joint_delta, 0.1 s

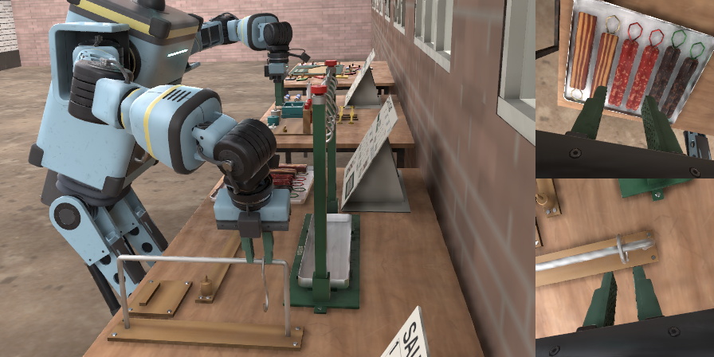R joints 108 71 -102 51 118 -85 -114, 457 -620 180, 0 35 -94, 100 0 0, 20. L joints 137 77 -111 129 95 -89 50, 368 354 273, 0 1 -100, 0 -100 -1, 40. Torso joints 441. Base. Camera 617 -1490 576, -15 95 -29, 99 15 -4

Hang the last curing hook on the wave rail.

R492500501506502509502500 B500500500
